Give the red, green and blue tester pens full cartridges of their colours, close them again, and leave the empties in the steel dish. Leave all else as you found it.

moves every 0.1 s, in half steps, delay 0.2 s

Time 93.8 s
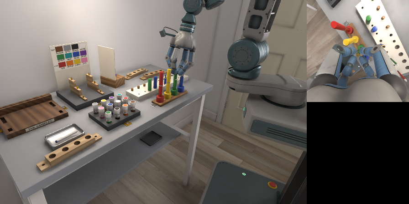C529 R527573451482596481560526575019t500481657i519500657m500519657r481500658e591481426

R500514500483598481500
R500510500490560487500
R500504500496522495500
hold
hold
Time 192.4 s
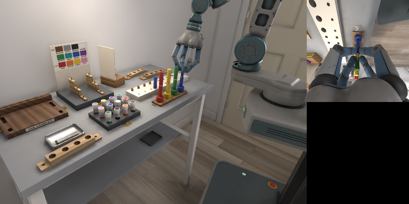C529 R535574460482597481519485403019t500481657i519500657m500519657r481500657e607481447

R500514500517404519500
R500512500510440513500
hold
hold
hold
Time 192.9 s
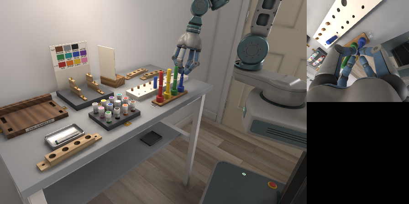C529 R535576460482596481582504443019t500481657i519500657m500519657r481500657e607481451

R500500500499502498500t500504500i495500500m500496500r504500500
R500500500499504498500
R500500500499506498500t500505500i495500500m500496500r504500500
R500500500499510498500t500505500i495500500m500496500r505500500
R500500500496530495500t500501500i500500499m500496500r505500500
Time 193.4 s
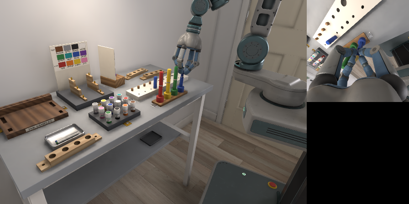C529 R535576460482597481581503441012t500485657i515500658m500516657r484500657e607481451

R500500500489554490500t500501499i498500498m500499499r502500499
R500500500485576485500t500505497i491500495m500493496r508500495
R500500500483592481500t500510494i484500492m500486492r514500491
R500500500482600479500t500512494i481500490m500483490r517500490
R500500500482602479500
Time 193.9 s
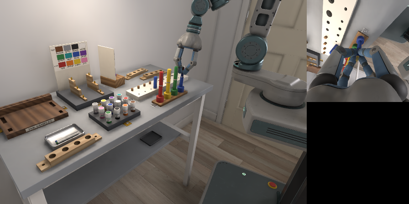C529 R535576460482596481545491411008t500487657i514500657m500514657r486500657e606481450

R500498500480602480500i483500491
R499498498480602480500m500483490
R500500500482602479500e488500473
R500500500482602479500
R499498498480602480500
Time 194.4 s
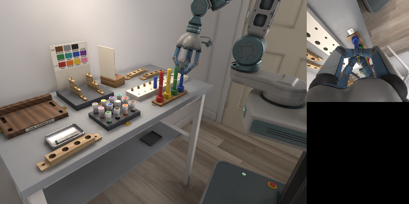C529 R536576460482597481442475422007t500488656i513500657m500514657r487500656e604481443

R500500500481602482500
R500500500481602482500
R499498498480602480500
R500500500480602480500
R500500500480602480500i482500489r514500492
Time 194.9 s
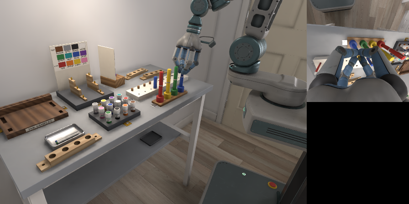C529 R536576460482597482402482499007t500488656i513500657m500513657r488500656e601481438

R500498500480602480500
R500500500480602480500
R500500500481602482500
R500500500481602482500
R500500500480600480500i481500488m501484491r513500493
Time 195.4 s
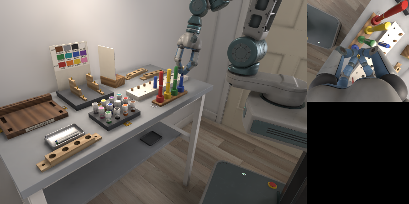C529 R535576460483597481443505582006t500488657i513500658m500513656r488500656e597481433

R500500500480600480500
R499500498480602480500i481500489m501485492
R499498498480602480500m501485491
R500500500480602480500m501485491r513500493
R502500499483602481500m502485491
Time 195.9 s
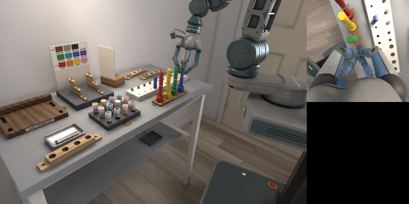C529 R535576460483597481536524590007t500487657i513500657m500512656r488500656e593481429

R502500499483602481500t500512493m502485492
R500500500483594481500m502486492
R500500500488560488500m502486492
Rm502485492r515500492
Rm502485493
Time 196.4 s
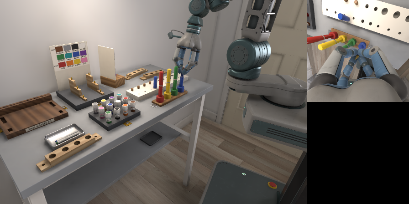C529 R536576460483597481595521523006t500487657i512500657m500512656r487500657e589481426

Rm502485493
Rt500509495i487500493m501489494r511500494
Rt500503499i495500498m500496498r504500498
R499498498501492502500t500499500i501500500m500501500r499500500
R499494498504474505500t500497500i503500500m500503500r497500500
R500490500509452509500t500497499i503500499m500504499r496500499
R501490502514426516500
